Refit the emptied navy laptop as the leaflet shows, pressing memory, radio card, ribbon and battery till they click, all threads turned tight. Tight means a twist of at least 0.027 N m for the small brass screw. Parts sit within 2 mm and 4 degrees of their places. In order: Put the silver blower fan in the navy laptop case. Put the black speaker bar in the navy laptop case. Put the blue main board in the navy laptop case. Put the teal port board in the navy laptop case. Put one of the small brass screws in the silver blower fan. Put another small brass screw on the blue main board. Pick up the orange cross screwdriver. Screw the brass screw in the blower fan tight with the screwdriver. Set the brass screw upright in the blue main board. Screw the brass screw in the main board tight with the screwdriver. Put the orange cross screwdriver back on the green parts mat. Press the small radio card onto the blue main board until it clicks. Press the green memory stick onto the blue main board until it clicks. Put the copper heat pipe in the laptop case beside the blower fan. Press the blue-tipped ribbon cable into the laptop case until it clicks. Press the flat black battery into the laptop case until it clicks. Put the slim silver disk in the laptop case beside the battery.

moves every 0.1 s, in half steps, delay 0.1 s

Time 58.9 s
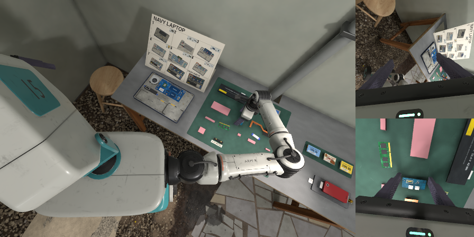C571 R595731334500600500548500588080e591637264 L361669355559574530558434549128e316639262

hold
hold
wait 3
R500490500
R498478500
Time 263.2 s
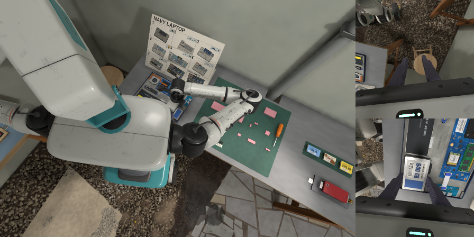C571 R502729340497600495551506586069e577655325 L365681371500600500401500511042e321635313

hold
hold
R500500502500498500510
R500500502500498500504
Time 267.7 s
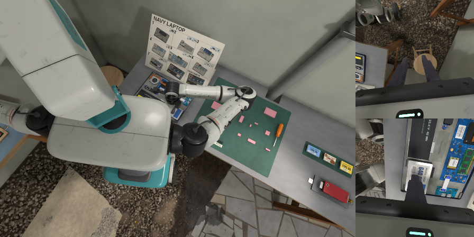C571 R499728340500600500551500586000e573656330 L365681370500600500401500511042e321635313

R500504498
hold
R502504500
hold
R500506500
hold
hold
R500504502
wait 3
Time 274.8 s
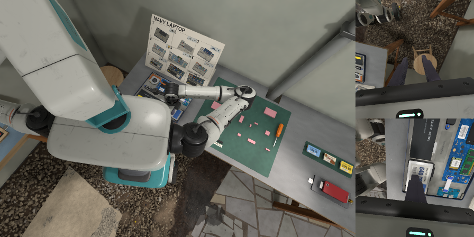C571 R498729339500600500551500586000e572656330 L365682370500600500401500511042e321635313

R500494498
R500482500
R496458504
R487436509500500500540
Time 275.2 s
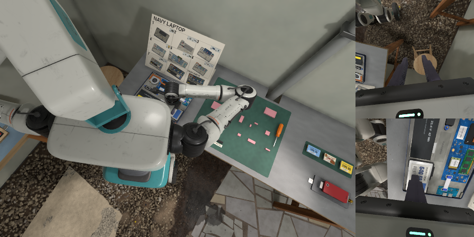C571 R498724339500600500551500586000e572654331 L365681371500600500401500511042e321635313

R465428524500500500540
R444430539500500500540
R431440550500500500540
R425448554500500500540
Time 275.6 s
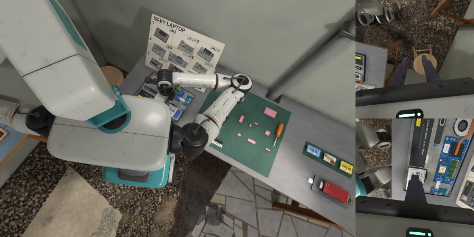C571 R487709347500600500551500586019e562648342 L365681371500600500401500511042e321635313

R427456552500500500540
R431460548500500500540
R446468539500500500540
R460476528500500502521
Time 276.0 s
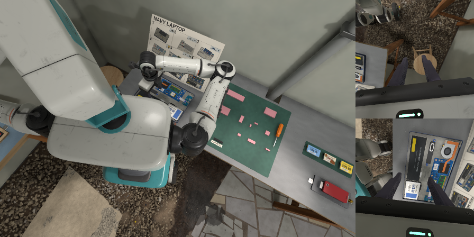C571 R473701356500600499551500586090e549645350 L365681371500600500401500511042e321635313

R479488515
R494496506502500500500
hold
hold
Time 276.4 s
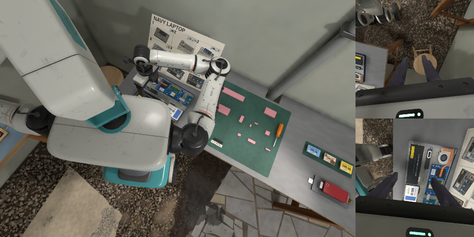C571 R469699359500600500551500586100e543642353 L365681371500600500401500511042e321635313

hold
R500502500
hold
hold
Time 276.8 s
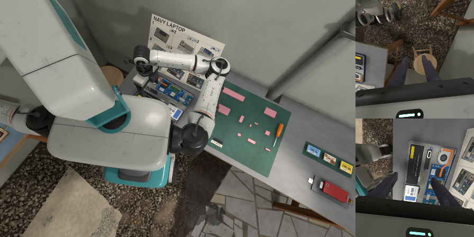C571 R469699359500600500551500586100e543643353 L365681371500600500401500511042e321635313

hold
hold
hold
hold
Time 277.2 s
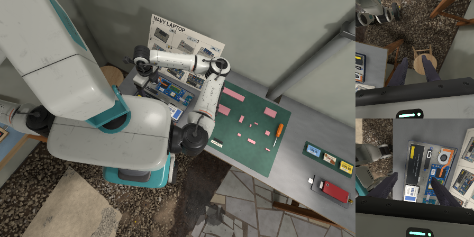C571 R469699359500600500551500586100e543643353 L365681371500600500401500511042e321635313

done
